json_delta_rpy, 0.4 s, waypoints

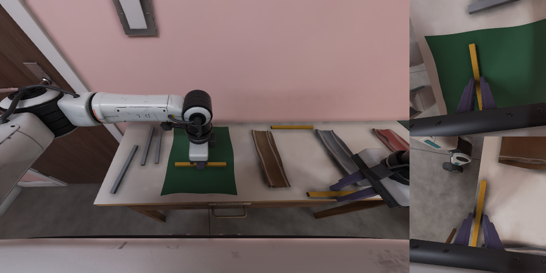R 270 -430 818, 0 0 -100, 100 2 0, 26. L 375 16 818, 0 0 -100, 100 0 0, 13. Base. Head 0 52. Camera 145 0 1272, 61 0 -79, 0 -100 0

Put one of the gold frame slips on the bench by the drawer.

{"right": {"position": {"x": 0.4, "y": 0.0, "z": 0.1}, "rotation": {"roll": 0.0, "pitch": 0.4, "yaw": 0.0}, "grip": 0.14}, "left": {"position": {"x": -0.1, "y": 0.1, "z": -0.8}, "rotation": {"roll": 0.0, "pitch": 0.1, "yaw": 0.0}, "grip": 0.22}, "base": {"forward": -0.1, "left": 0.0, "turn_left": 0.0}}
